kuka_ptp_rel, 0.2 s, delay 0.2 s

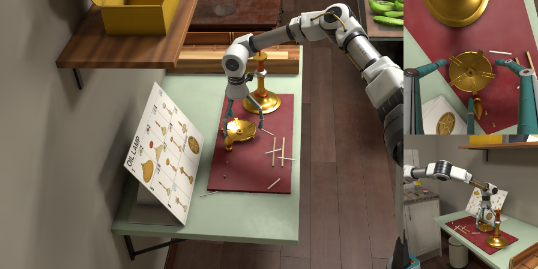R joints -52 109 23 69 -67 65 50, 486 -613 867, 0 0 -100, -44 90 0, 137, tips 0 -75 199, 65 37 200, -65 38 199. Torso joints 358. Base. Camera 384 891 2134, 12 -75 -65, -99 -8 -10

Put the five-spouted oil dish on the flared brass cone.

PTP_REL {A1 -1.59, A2 0.37, A3 0.06, A4 -0.39, A5 0.82, A6 -1.27, A7 -0.36}
GRIP(137.0)
